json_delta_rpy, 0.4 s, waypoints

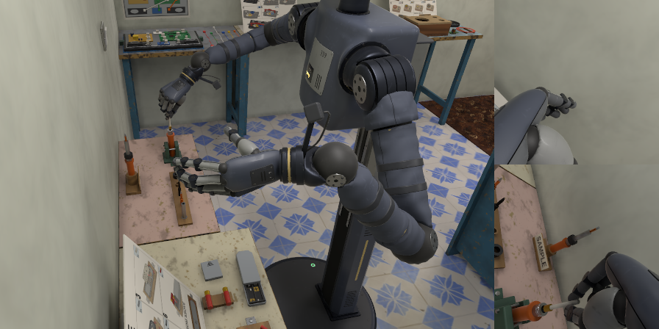R 497 -377 183, 35 -13 -93, 68 72 15, 0, tips 15 37 124, 17 55 126, 6 43 70, -10 41 61, -21 40 55. L 458 333 494, 55 -83 -5, -82 -55 16, 96, tips 15 12 123, 21 -106 124, 4 -106 125, -13 -107 122, -28 -104 102. Base. Camera 532 914 873, -20 -79 -58, -97 22 3

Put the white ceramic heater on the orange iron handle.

{"right": {"position": {"x": 0.2, "y": 0.0, "z": -11.5}, "rotation": {"roll": -0.1, "pitch": -0.1, "yaw": 0.0}, "thumb": {"thumb_x": -0.3, "thumb_y": 3.9, "thumb_z": -1.1}, "index": {"index_x": -0.3, "index_y": -4.0, "index_z": -1.5}, "middle": {"middle_x": 0.0, "middle_y": -0.1, "middle_z": 0.7}, "ring": {"ring_x": -0.1, "ring_y": -0.8, "ring_z": 0.6}, "little": {"little_x": -0.4, "little_y": -1.0, "little_z": 0.9}}, "left": {"position": {"x": 0.2, "y": 0.2, "z": -0.1}, "rotation": {"roll": -0.1, "pitch": 0.0, "yaw": -0.3}}, "base": {"forward": 0.5, "left": 0.0, "turn_left": -0.1}}
